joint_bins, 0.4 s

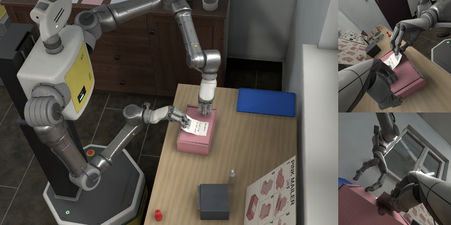R joints 10 7 -60 100 -80 -65 83, 532 40 846, 85 -2 -53, 53 -2 85, 0, tips 18 45 134, 25 56 136, 7 57 135, -12 52 132. L joints 82 57 -93 106 106 -42 -35, 601 150 834, 0 14 -99, 0 99 14, 41, tips 14 -22 134, 25 -79 135, 6 -79 136, -11 -79 131. Torso joints 666. Base. Camera 777 -1093 2259, -17 63 -76, 98 19 -6

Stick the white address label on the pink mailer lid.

131 126 131 130 132 129 122 0 128 128 128 128 128 128 128 128 128 128 128 128 126 127 128 126 127 129 127 101 128 128 128 128 128 128 129 128 127 128 128 128 128 128 128 128
